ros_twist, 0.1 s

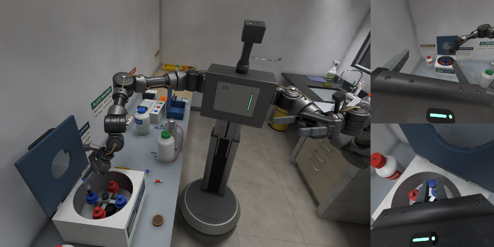R 676 -546 258, 58 -42 -70, -58 -81 0, 18. L 547 158 643, 41 -91 -7, -87 -37 -32, 110. Base. Camera 1085 -26 940, -81 -20 -56, -29 96 7

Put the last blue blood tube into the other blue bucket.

right_twist: {linear: {x: 0.002, y: 0.001, z: -0.080}, angular: {x: 0.00, y: 0.00, z: 0.00}}
right_gripper: {position: 0.015}
left_twist: {linear: {x: 0.000, y: 0.000, z: 0.000}, angular: {x: 0.00, y: 0.00, z: 0.00}}
left_gripper: {position: 0.110}
cmd_vel: {linear: {x: 0.000, y: 0.000}, angular: {z: 0.00}}
